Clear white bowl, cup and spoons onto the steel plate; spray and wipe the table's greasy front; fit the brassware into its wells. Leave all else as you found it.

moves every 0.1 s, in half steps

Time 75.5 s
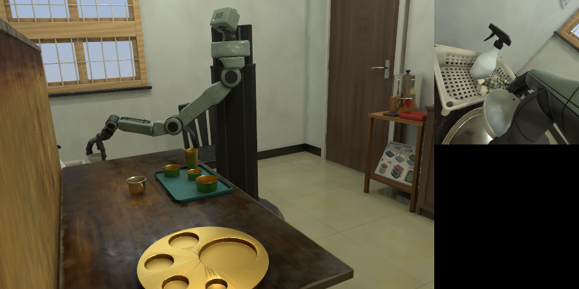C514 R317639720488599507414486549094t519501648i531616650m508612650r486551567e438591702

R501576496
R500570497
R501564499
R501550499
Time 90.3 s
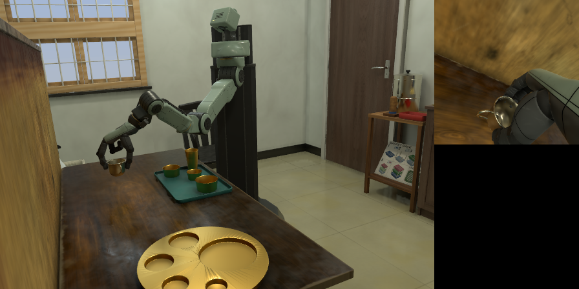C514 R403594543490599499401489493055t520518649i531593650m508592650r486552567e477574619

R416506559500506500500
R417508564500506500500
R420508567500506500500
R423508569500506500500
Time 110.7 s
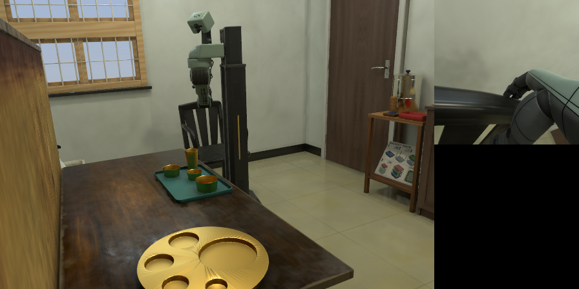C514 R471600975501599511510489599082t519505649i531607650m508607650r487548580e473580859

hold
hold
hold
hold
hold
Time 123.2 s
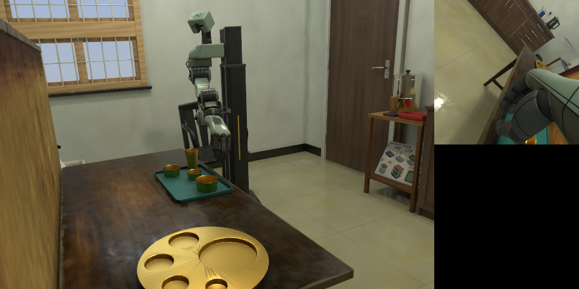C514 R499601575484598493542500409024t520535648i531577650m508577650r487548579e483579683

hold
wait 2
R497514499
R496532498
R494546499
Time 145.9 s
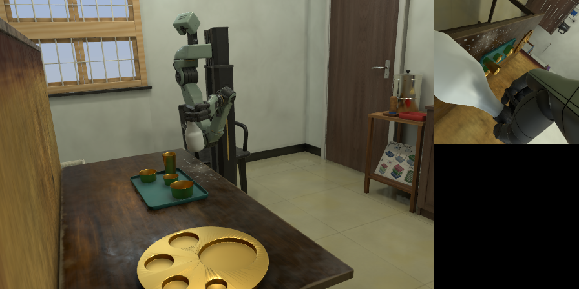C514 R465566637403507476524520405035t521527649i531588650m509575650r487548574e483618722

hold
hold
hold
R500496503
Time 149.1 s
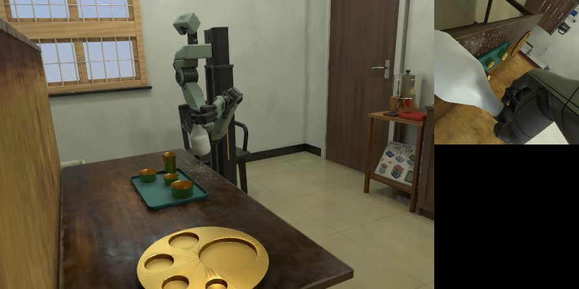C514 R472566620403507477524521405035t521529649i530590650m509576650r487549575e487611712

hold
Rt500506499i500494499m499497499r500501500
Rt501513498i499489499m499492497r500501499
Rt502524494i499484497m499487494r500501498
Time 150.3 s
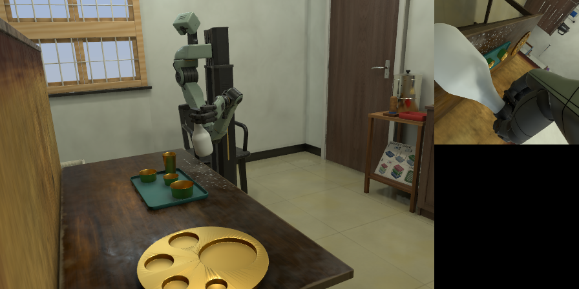C514 R472566620403507476525521405023t525533648i530581649m509571647r486551568e487611713

R506498491t498517495i499494499m499493497
R510498477t500503500i500499500m500499500
R517498462t500499500i500501500m500501500
R522498453
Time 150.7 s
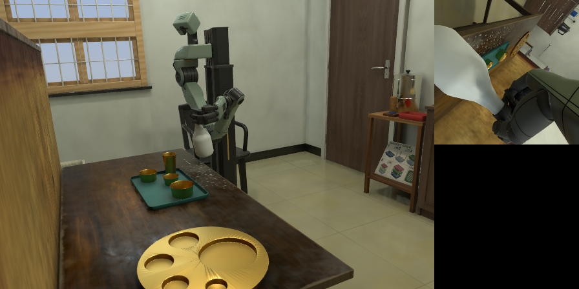C514 R475566615403507477524521405030t525529649i530585649m509572648r486551567e489608710

R524498449
R522498450t495504500i501501501m499503502r501497512
R518498461t495507499i500500501m499502501r501498510
R511498474r500499507
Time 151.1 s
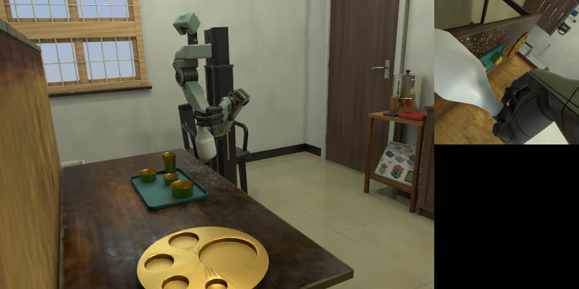C514 R480566604403507477524521405035t521529649i530591650m509576650r487548575e492602704

R504498489t499505499m499498499r500501500
Rt501505499i500495499r500501498
hold
hold
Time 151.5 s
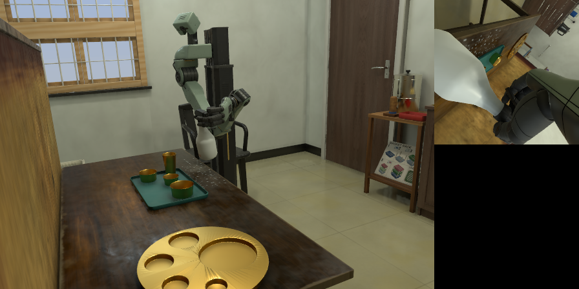C514 R480566603403507476524520405035t522529649i530591650m508576650r487549574e492602703

hold
Rt500509498i500492499m499494498
Rt501519496i499487498m499490496r500501499
Rt502529492i499482497m499485494r500501498
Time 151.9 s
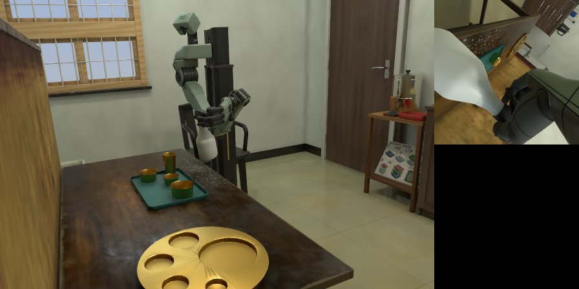C514 R480566603403507476525521405033t523530649i530588650m508575649r487549573e492602703

Rt502531491m499485494r499501497
Rt501529490m499486494r499501497
Rt499528491r499501497
Rm499487495r500501498
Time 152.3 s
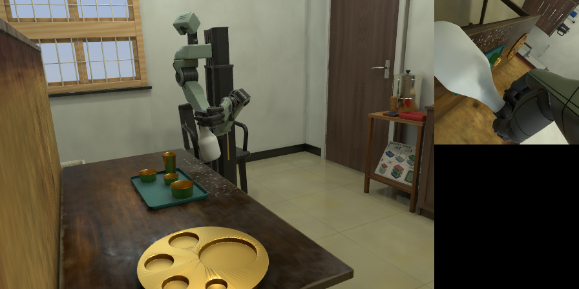C514 R480566603403507476525521405023t526534648i530582649m508571647r486550569e492602703

hold
hold
R504498489t498517495i500494499m499493497
R510498477t500503500i500499500m500499500
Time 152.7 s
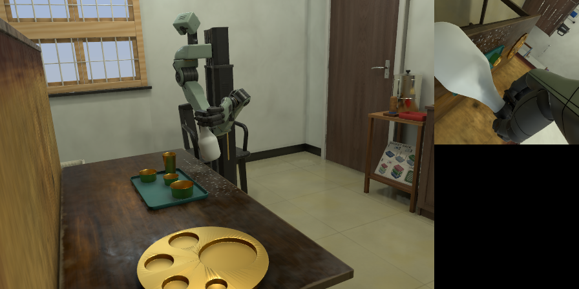C514 R481566602403507476525521405023t526534649i530582649m508571648r486551568e492601702

R518498464t500499500i500501500m500501500
R522498453
R524496449
R522498450
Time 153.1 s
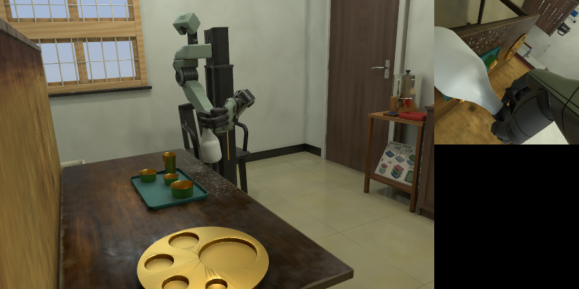C514 R485566592403506477524521405032t526529649i530588649m509573648r486551568e495594697

R518498461t500505499i500494499
R513498475t493505499i501501501m499502502r500498512
R507498490t493507498i501500500m499501501r500498510
Rt495506499r500499506
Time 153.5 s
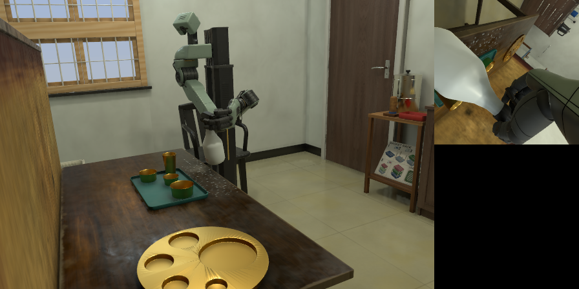C514 R488566586403507477524521405035t522530649i530591650m509576650r487548575e497589693

Rt500505499r500501500
Rr500501498
R500498500
Rt500507499i500495500m499495498
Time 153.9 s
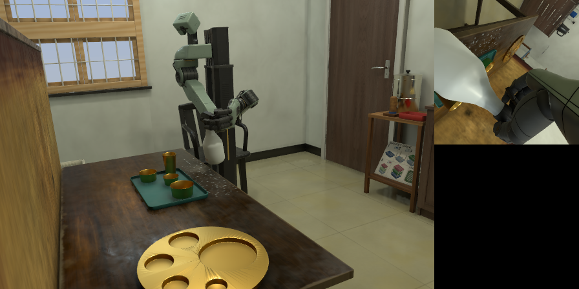C514 R488566586403507476525521405035t522530649i530591649m509576650r487549574e497589693

Rt502515497i499490499m499491496
Rt503526493i499485498m499486494r500501498
Rt503531490i499483497m499484493r500501497
Rr500501497
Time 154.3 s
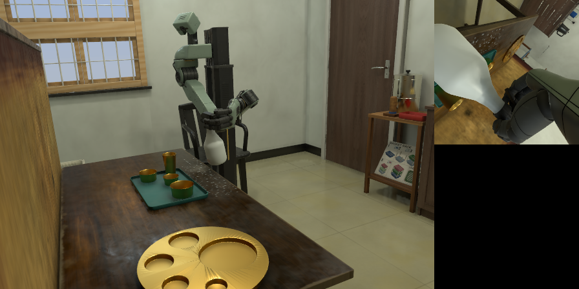C514 R488566586403507476525521405026t526534648i530584649m509573648r487549572e497589693

Rr500501497
Rt498527491i499492499
hold
Rr499501498
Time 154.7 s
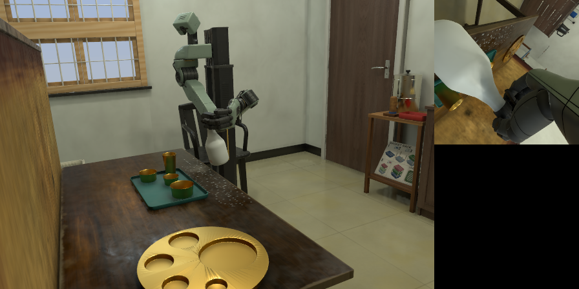C514 R488566586403507476525521405023t527535648i530583649m509571647r487550569e497589693

hold
hold
hold
R500494500498500504500
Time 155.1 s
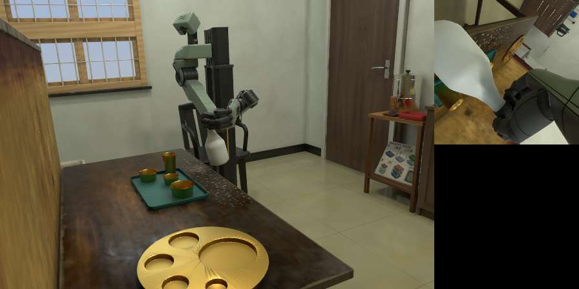C514 R488566586403507476525521405022t527535648i529583649m509571647r486551567e497589693

R500488500494500509500
R501480502492500516500
R500474503490500520500
R498468501489500521500
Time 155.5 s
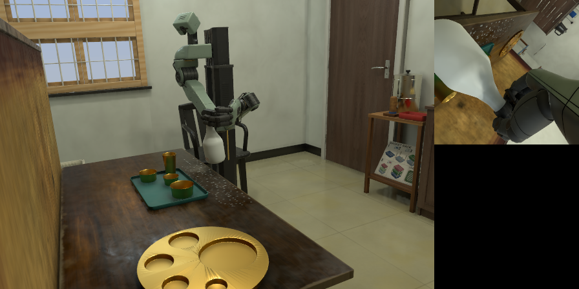C514 R488561586403494476522518404022t527536648i529583649m509571647r486551567e497591694

R498464501489500518500t497525491i500491498r500501500
R494460505
R483456511498502504500
R459468521501504502500
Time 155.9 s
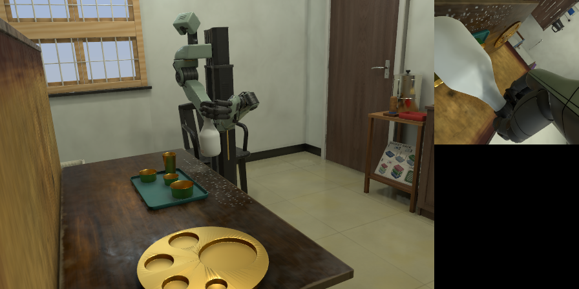C514 R487552587404484477520515403021t527536648i530582648m509571647r486552567e497591694

R437490536500508500500
R421502545500510500500
R412504549500510500500
R409504549500512500500
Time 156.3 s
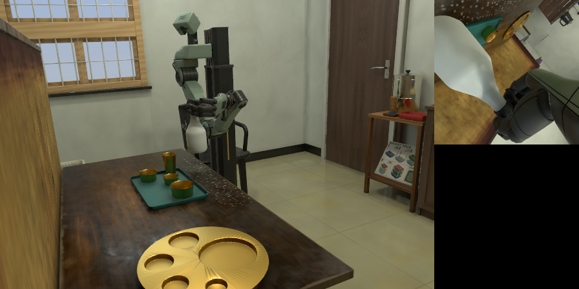C514 R470552596403484483515515402021t527537648i530582648m509571647r486552567e489599698

R409504549500514500500t496524492
R409504552500512500500
R409504552500512500500
R408504550500514500500
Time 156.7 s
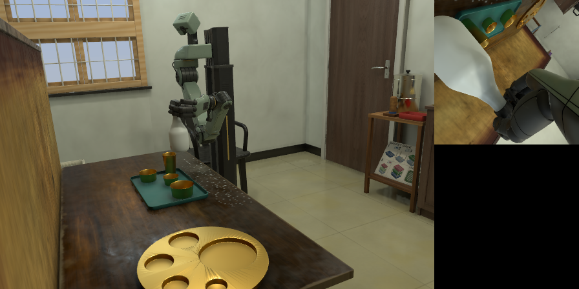C514 R449553608402484491506515401021t527536648i530582648m509571647r486552567e479607703

R409506549500512500500
R410506551500512500500
R410504551500512500500
R409504549500512500500
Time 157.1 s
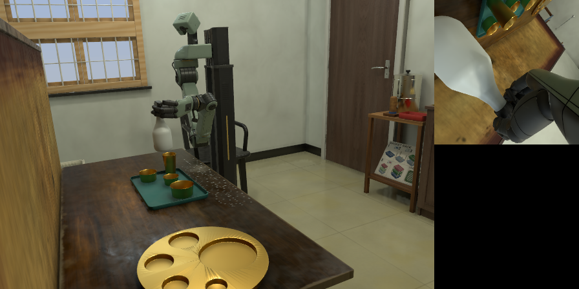C514 R429555619401484499498515401021t527536648i530582648m509571647r486552567e470613708

R409504549500512500500
R409504552500512500500
R409504552500512500500
R410504551500512500500
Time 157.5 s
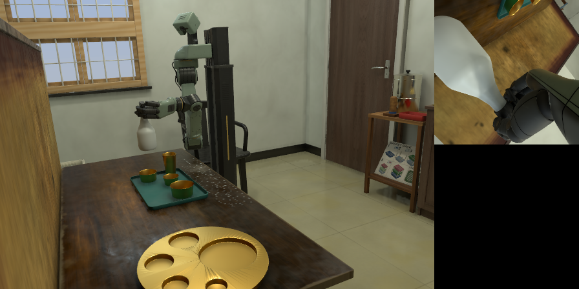C514 R408556631402484508489515402021t527536648i530582648m509571647r486552567e461618714

R409504549500512500500
R409506549499512498500
R410504551499512498500
R410504551500510500500
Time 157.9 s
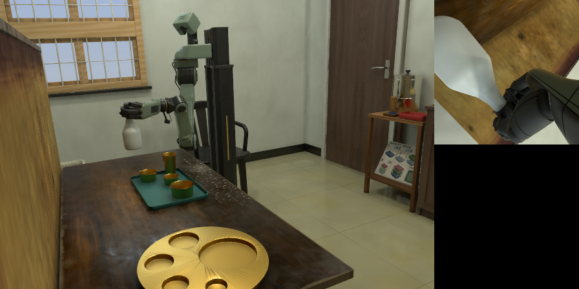C514 R388557642403484517481515403021t527536648i530582648m509571647r486552567e452620719

R410504551500510500500
R409504552500512500500t495524492
R409504549500512500500
R409504549500510500500
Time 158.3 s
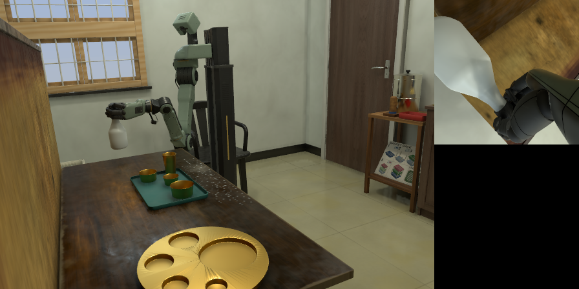C514 R367559654405484525472515405021t526536648i530582648m509571647r486552567e444622723

R410504551500510500500
R410506551500510500500
R410506551500510500500
R410504551500512500500
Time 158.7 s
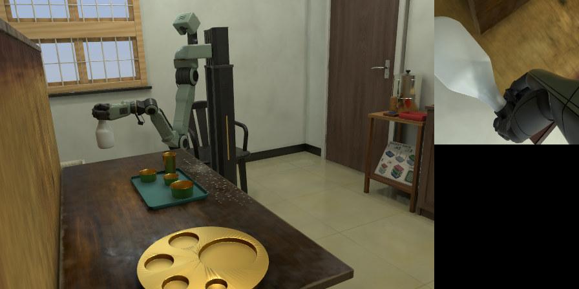C514 R347560665407484533465515408021t526536648i530581648m509571647r486552567e437622727

R409504549500512500500
R409504549499510498500
R409504549499510498500
R409504549500510500500
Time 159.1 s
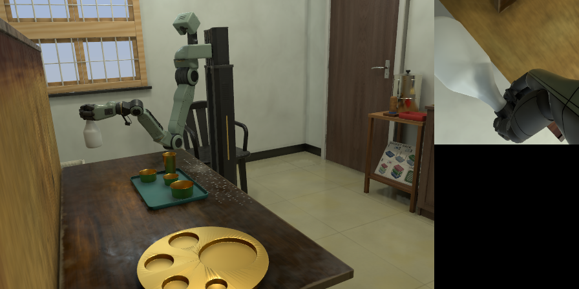C514 R326561677410484541457514411021t526536648i530581648m509571647r486552567e428621728

R409506549502510499500
R409504549502510499500
R409502549500510500500
R409504549500510500500
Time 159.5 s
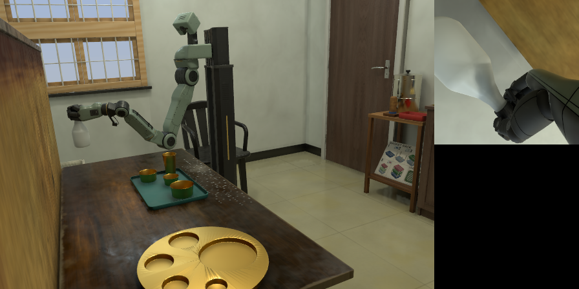C514 R306563688414484549449515415021t526536648i530581648m509571647r486552567e418618730

R409504549500508500500
R409504549499508498500
R408504547499510498500
R408504547500510500500
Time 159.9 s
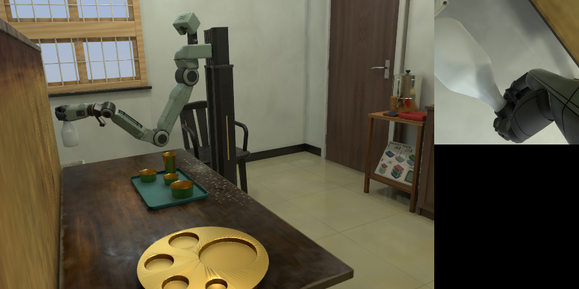C514 R285564700418484556442515420021t526536648i530581648m509571647r486552567e407614731

R409504549500510500500
R409506549500510500500
R409510546500508500500
R415528544499508498500
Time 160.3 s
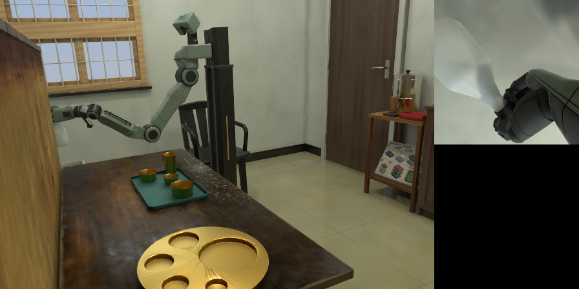C514 R265566711424483562436515425021t526536648i530581648m509571647r486552567e396607733

R426550538499508498500
R451574525
R474590509500500500500
R491598502
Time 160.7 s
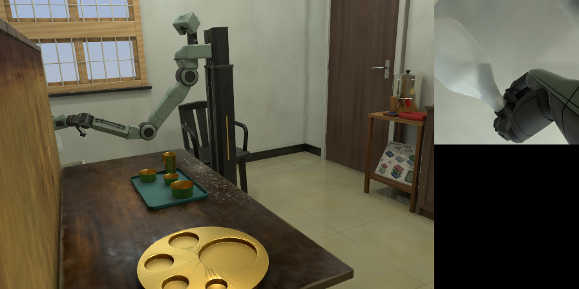C514 R253582718426484566432514428021t526536648i530581648m509571647r486552567e392605735

R499592498
R500580497
R500568497
R500560497
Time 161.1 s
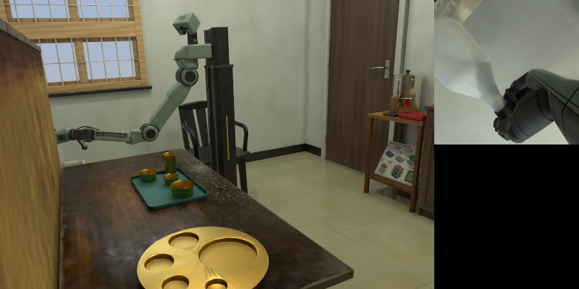C514 R253600718426484565433514428021t526536648i530581648m509571647r486552567e394607736

R502560499t497523493m498487495
R500560500
R500558500500500497500
R500546500
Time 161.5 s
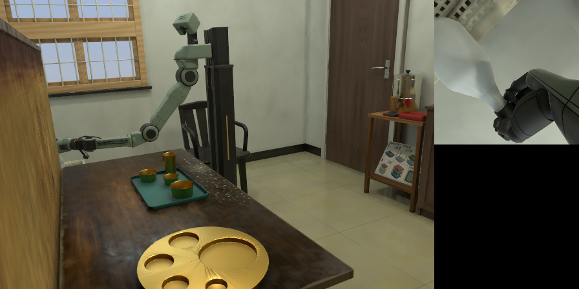C514 R253614718426484565433515428021t526536648i530581648m508571647r486552566e394607736

R500532500
R500516500
hold
hold
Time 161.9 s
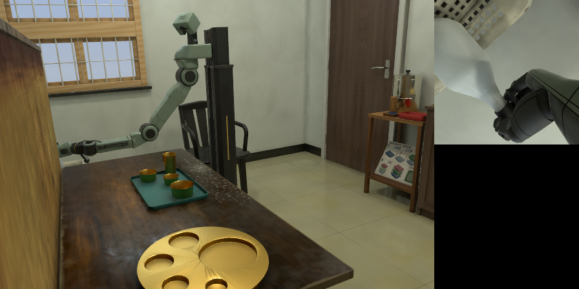C514 R253619718426484565433515428020t525536648i530581648m507570647r486552566e394606736

hold
R500506500
R500512500
R500516500
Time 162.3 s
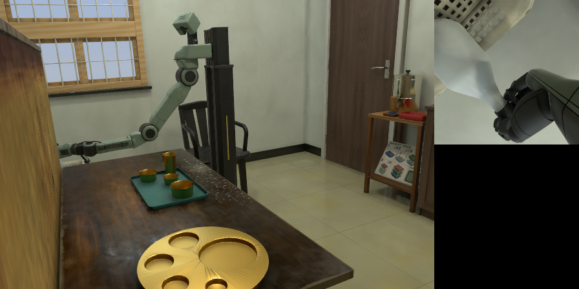C514 R253620718426484565433515428020t525536648i530581648m507570647r486552566e393606736

R500516500
R501516502
R501512502
R500508500
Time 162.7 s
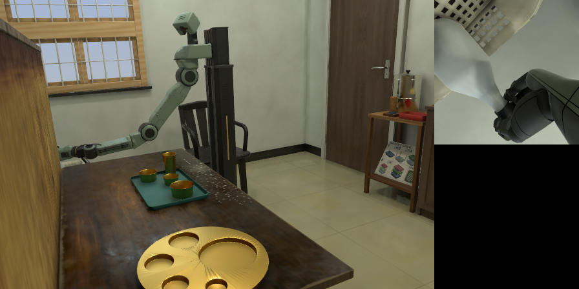C514 R253624718426484565433515428020t525536648i530581648m507570647r486552566e393605736

hold
hold
R500502500500500500500t498518495i500494499m500491497
Rt499506499i500498500m500497499
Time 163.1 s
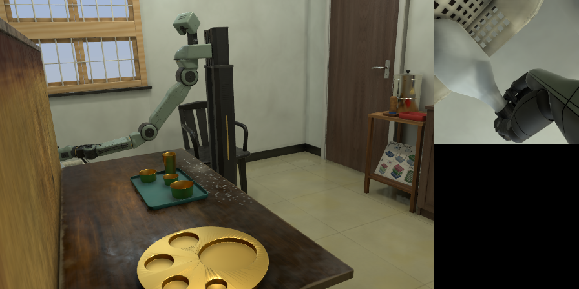C514 R253624718426484565433515428020t525536648i530581648m507570647r486552567e392605736

Rt501500500i500501500m500501500
Rt500499500
Ri500499500m500501500
Rt499501500
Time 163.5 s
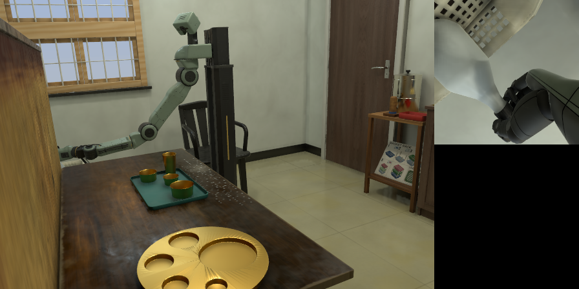C514 R253624717426484565433514427028t526533649i529586649m508572647r486552566e392605736

Rt499499500i500499500m500503500
Rt497494500i501504500m500511501r500498503
Rt495489499i501510500m500520501r501497509
Rt493484499i502514500m500522501
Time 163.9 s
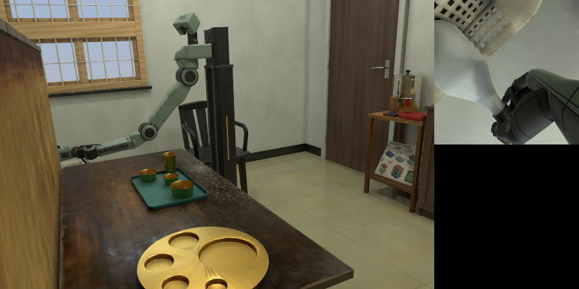C514 R253624718426484566433514427043t525526649i530593649m508583648r486550570e392605736

Rt492481499i502517500m500516501r501497509
Rt492480499i501513501m500511501r500500506
R500494500t492480498i500509500m500509501
Rt493481497i499507500m500510500
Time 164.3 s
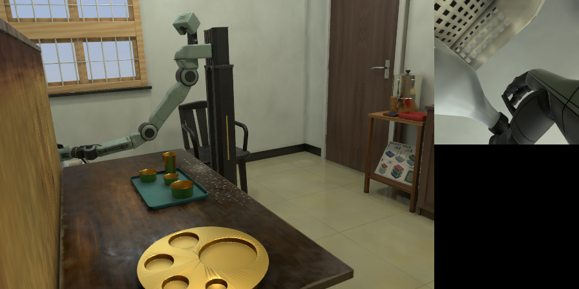C514 R253625718426484565433515428083t520504648i531610650m508602650r487548579e392605736

Rt494482497i499508500m500511500
Rt496486498i500510500m500511500
Rt496489499i500504501m500508500
Rt497495500i500502500
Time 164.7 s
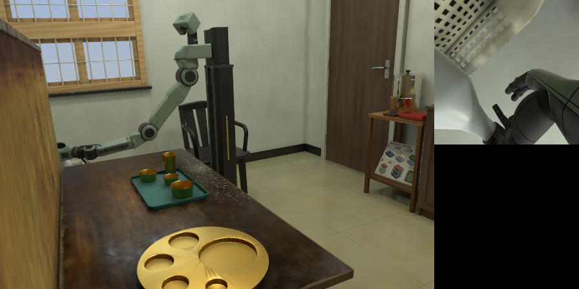C514 R253624718426484565433515428114t519485646i531621650m508615650r487549580e392605736

Rt496500500
Rt496504501i500499500
Rt496506501i500498500
Rt496507501
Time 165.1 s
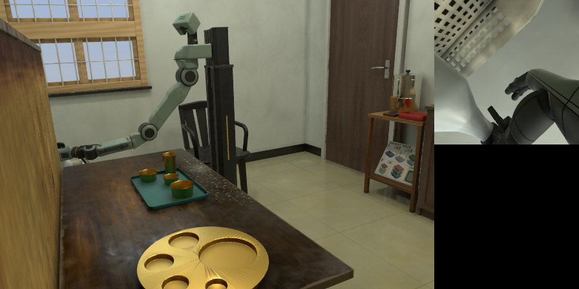C514 R253624718426484565433514428111t519488647i531620650m508616650r487549580e392605736

Rt496506501i500498500
Rt496505500i500498500
Rt496503500
Rt496502500
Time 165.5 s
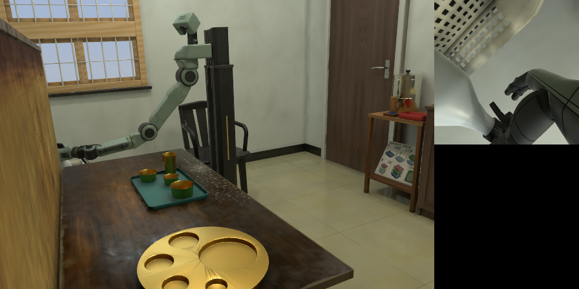C514 R253624718426484565433515428102t520496648i531617650m508616650r487549580e392605736

hold
hold
hold
hold
